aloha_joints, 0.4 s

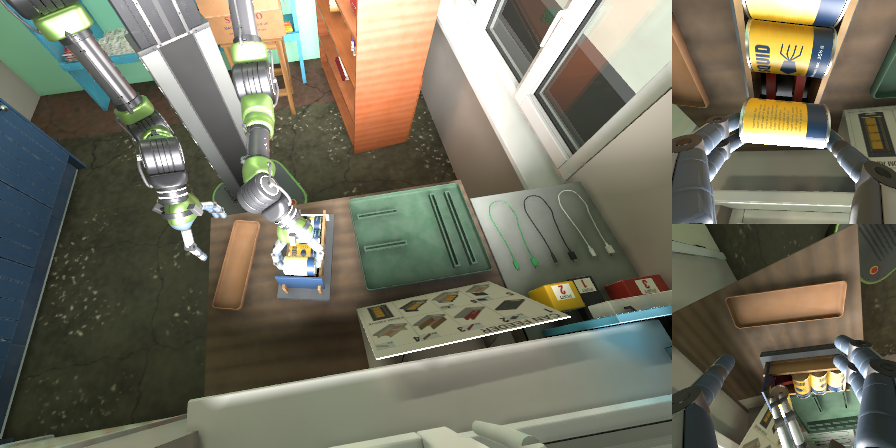R joints -2 6 119 -24 -86 -136, 554 -236 1022, 18 10 -98, -71 70 -6, 110, tips 0 -64 145, 12 63 147, -12 63 147. L joints -29 42 52 -39 -67 -84, 741 -88 960, 32 -26 -91, 64 77 0, 82, tips 0 50 145, 12 -49 147, -12 -49 147. Torso joints 697. Base. Camera 1033 -147 1734, -37 24 -90, 60 80 -4
[-0.512, 0.726, 0.901, -0.675, -1.172, -1.474, 0.65, 0.000, 0.050, 0.145, 0.012, -0.049, 0.147, -0.012, -0.049, 0.147, -0.036, 0.111, 2.078, -0.412, -1.509, -2.378, 0.87, 0.000, -0.064, 0.145, 0.012, 0.063, 0.147, -0.012, 0.063, 0.147, 0.697, 0.000, 0.000, 0.000]

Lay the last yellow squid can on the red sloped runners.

[-0.511, 0.733, 0.825, -0.685, -1.120, -1.428, 0.53, 0.000, 0.026, 0.144, 0.012, -0.029, 0.146, -0.012, -0.029, 0.146, -0.036, 0.111, 2.078, -0.412, -1.509, -2.378, 0.87, 0.000, -0.064, 0.145, 0.012, 0.063, 0.147, -0.012, 0.063, 0.147, 0.697, 0.000, 0.000, 0.000]
